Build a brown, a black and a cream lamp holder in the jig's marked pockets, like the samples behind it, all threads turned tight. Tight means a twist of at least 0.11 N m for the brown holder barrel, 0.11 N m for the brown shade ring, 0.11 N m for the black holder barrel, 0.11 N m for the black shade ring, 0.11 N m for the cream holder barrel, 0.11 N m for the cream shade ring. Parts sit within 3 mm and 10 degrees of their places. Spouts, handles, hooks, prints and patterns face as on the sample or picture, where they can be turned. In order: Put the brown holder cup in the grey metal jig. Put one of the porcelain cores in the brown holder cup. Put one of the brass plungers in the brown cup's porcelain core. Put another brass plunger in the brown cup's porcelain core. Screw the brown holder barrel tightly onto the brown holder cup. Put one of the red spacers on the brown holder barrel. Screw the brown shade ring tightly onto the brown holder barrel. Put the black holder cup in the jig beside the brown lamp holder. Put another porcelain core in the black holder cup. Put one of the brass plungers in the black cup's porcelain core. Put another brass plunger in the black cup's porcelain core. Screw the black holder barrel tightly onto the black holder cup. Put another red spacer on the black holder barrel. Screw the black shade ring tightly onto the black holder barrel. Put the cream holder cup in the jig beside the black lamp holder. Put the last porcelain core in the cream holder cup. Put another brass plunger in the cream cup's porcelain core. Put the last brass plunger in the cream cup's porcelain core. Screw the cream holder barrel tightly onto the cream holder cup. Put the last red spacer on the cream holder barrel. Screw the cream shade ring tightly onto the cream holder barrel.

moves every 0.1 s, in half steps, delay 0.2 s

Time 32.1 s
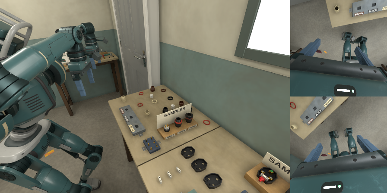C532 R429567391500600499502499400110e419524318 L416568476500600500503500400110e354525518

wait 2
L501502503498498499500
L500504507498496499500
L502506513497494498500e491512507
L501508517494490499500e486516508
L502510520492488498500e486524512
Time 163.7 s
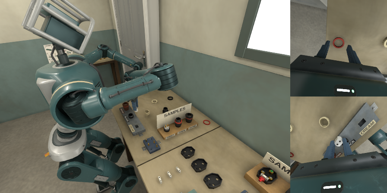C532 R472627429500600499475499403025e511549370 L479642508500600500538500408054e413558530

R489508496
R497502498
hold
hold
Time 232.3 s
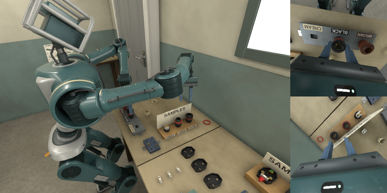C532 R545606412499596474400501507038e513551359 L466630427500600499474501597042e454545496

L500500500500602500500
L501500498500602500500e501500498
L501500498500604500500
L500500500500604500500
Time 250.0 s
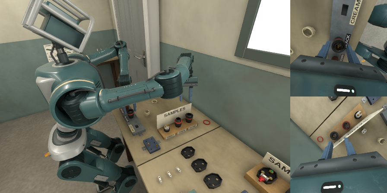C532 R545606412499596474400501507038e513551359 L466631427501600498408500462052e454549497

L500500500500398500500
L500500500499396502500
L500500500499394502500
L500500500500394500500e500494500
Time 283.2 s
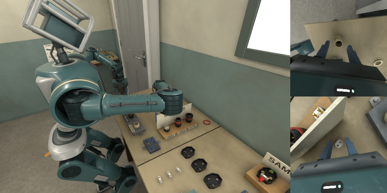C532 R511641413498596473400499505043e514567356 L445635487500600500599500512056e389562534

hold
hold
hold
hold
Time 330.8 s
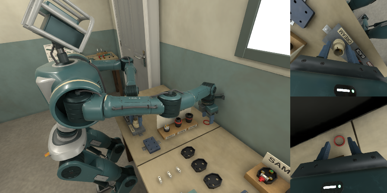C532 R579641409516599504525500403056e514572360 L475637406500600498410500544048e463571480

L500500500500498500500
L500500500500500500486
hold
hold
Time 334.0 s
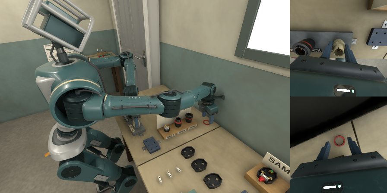C532 R579641409516599504525500403056e514572360 L475638406501600498519498402038e464562478

L500500500500526500500
hold
hold
L500500500500502500511
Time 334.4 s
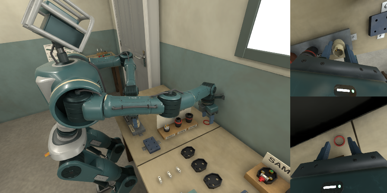C532 R579641409516599504525500403056e514572360 L475638406501600498493498400039e464562478

hold
hold
hold
R500504500 L500492500500500500510
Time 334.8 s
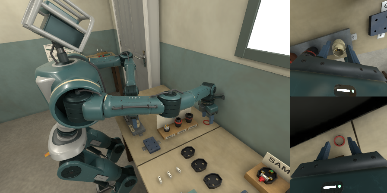C532 R579641409516599504525500403056e514572360 L475638406501600498492498400050e464562478

R501516498500498500500 L500472500
R501524498 L501454503500496500500
R501520498 L502444508500488500500e495464509
R500514500500500500476 L508446518500478500500e491462520
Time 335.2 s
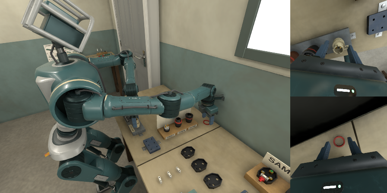C532 R579643409516599504526500403056e513573360 L475633406501600498492498400060e463561478

L516466532500470500500
L521488547500466500500
L523500551500464500500
L523508551502464501500
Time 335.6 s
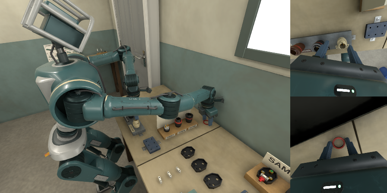C532 R579646409516599504526500403039e513575361 L478624411501600498511498401060e461554483

L523512551502464501500
L523512551500464500500
R500500500500500500504 L523512548500464500500
R500492500 L522512550500464500500
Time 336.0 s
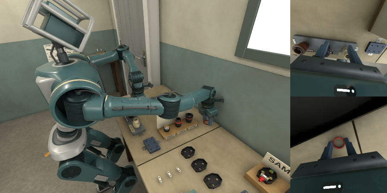C532 R579646409516599504526500403039e513575361 L483626423501600499538499407060e458554491

R500472500500504500500 L523512551500464500500
R497446501500508500500 L523512551500464500500
R494424499500510500500 L523512548500464500500
R489408498500512500500 L523512548500464500500
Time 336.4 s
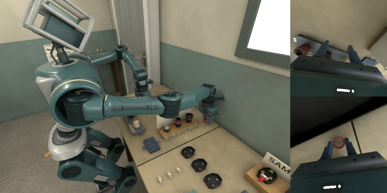C532 R579642409517599504524500403039e513573360 L488629434501600499562499422060e454555498

R482402499500514500500 L522512550500464500500
R470404499500516500500 L522512550502464501500
R455414497499516502500 L522512550502464501500
R437432497499514502500 L522512550501464498500
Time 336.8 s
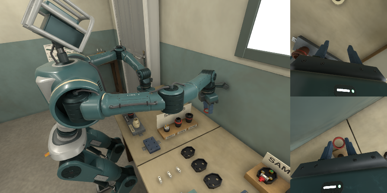C532 R576621409518598502514500401039e515563354 L493631445501600499582499442060e450557504

R416460497500514500500 L523512548501464498500
R403482496502514501500 L524512549500464500500
R398498496501514503500 L522512550500464500500
R398504496499516502500 L522512550500464500500
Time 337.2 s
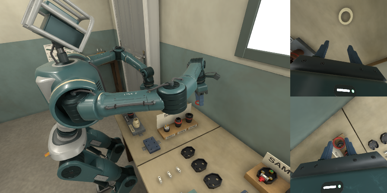C532 R560609408518598500503499400039e514555344 L498634457501600500594499467060e447559508

R397506497499516502500 L523514548500466500500
R397506497501514503500 L520516544500468500500
R397504497501514503500e495490488 L517516538500470500500
R397504497499514502500 L513516529500478500500e500502500
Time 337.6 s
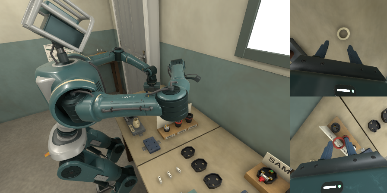C532 R538609407518598498491499400039e512554336 L503637468500600500600500494060e445561510

R395506496499514502500 L508516518501486498500
R395506496502516501500 L506512510501492498500
R397504497502516501500
R397504497499514502500
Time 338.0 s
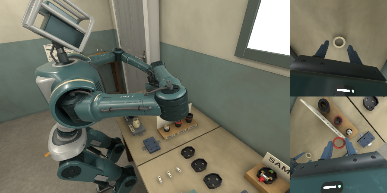C532 R515610406517598496480499402039e512552334 L505641473500600500600500509060e444562511

R397506497499514502500 L500500500
R397512497499514502500
R404524497499516502500e507500555
R418540498501514503500e505510554
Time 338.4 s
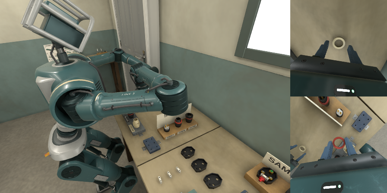C532 R492611405517598494469499405039e513552339 L505641474500600500600500509060e444563511

R443554499502512501500
R466556499500510500500
R485546498500506500500
R496532500502504501500
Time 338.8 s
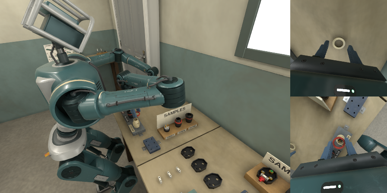C532 R477620405517598492460499408039e514554350 L505641474500600500600500509060e444563511

R500514500
hold
hold
hold
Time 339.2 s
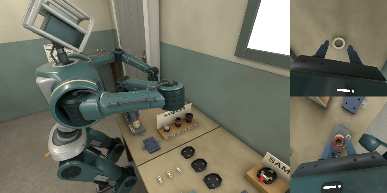C532 R475626405516598492458500409039e514559352 L505641474500600500600500509060e444563511

R499502502
R499506502
R499510502
R500510500
R502510501
R502510501
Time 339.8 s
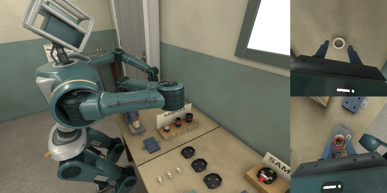C532 R475627405516598492458500409039e515560353 L505641474500600500600500509060e444563511

R500510500
R500510500
R500510500
R500510500
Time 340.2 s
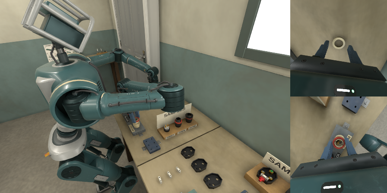C532 R475629405516598492458500409039e515561353 L505641474500600500600500509060e444563511

R500510500
R500510500
R500510500
R500510500
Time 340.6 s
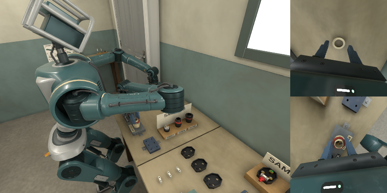C532 R475631405516598492458500409039e515563353 L505641474500600500600500509060e444563511

hold
hold
R500500500
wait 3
R500500500500500500511
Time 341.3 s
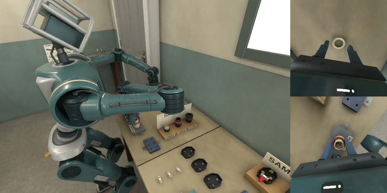C532 R475633405516598492458500409039e515563353 L505641474500600500600500509060e444563511

hold
hold
hold
R500500500500500500510
R500488500 L500508500
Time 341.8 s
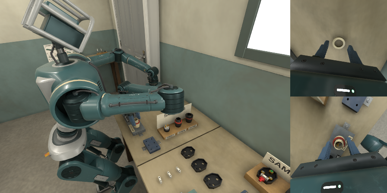C532 R475633405516598492458500409050e515564353 L505641474500600500600500509060e444563511

R500472500 L502522501500498500500
R501448498 L502528501
R506424494 L500522500500498500475
R516412484 L501512498
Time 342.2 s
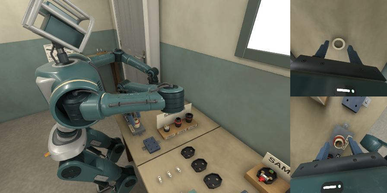C532 R475630405516598492458500409060e515562353 L505644474500600500600500510060e444564511

R527414470 L501506498500500500500
R543430455 L500502500
R556454440
R563474428
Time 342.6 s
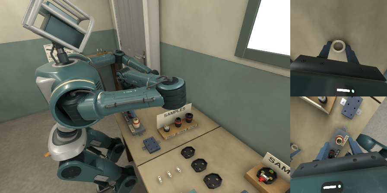C532 R479612401516598493458500409060e513551344 L506647474500600500599500511043e445566510

R564486424e457508384
R561492420 L500500500500500500504
R554494416
R546494411498500499500 L497490494500498500500
